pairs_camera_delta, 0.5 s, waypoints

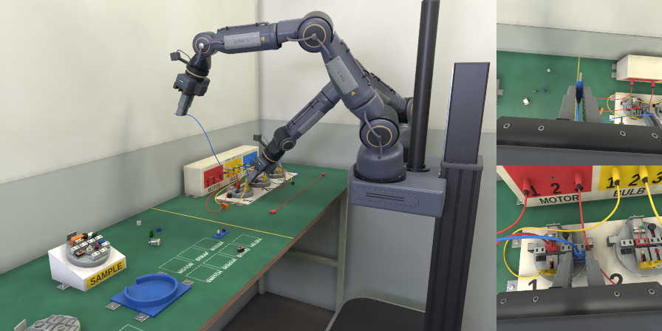R 9 53 1522, -55 67 49, 49 -21 84, 18. L -208 -171 1234, -39 81 43, 50 -21 84, 10. Base. Camera 483, -1 -97 -24

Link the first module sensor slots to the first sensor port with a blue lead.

R: position x=+1 y=+11 z=+3 grip=-17 | L: position x=+0 y=+0 z=+0 grip=-10
